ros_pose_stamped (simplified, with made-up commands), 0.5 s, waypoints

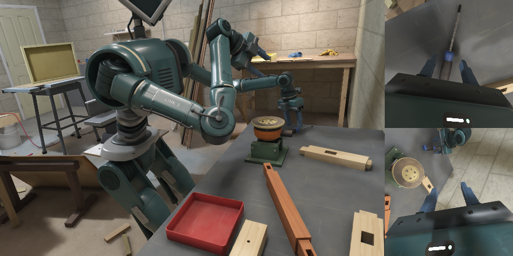R 436 69 1106, 60 54 -59, 28 55 79, 56. L 566 325 804, 21 -2 -98, 67 -73 16, 55. Base. Camera 464 -837 1227, -30 89 -34, 95 28 -10
right_pose: {position: {x: 0.4355, y: 0.0693, z: 1.1055}, orientation: {x: 0.270, y: 0.850, z: 0.392, w: 0.227}}
right_gripper: {position: 0.0559}
left_pose: {position: {x: 0.5661, y: 0.3246, z: 0.8038}, orientation: {x: 0.925, y: 0.365, z: 0.095, w: 0.049}}
left_gripper: {position: 0.0547}
base: {forward: 0.0000, left: 0.0000, turn_left: 0.000}

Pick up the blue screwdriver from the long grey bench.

right_pose: {position: {x: 0.4356, y: 0.0693, z: 1.1055}, orientation: {x: 0.270, y: 0.850, z: 0.392, w: 0.227}}
left_pose: {position: {x: 0.5723, y: 0.3235, z: 0.7776}, orientation: {x: 0.926, y: 0.363, z: 0.094, w: 0.049}}
left_gripper: {position: 0.0302}
base: {forward: -0.0001, left: 0.0000, turn_left: 0.000}
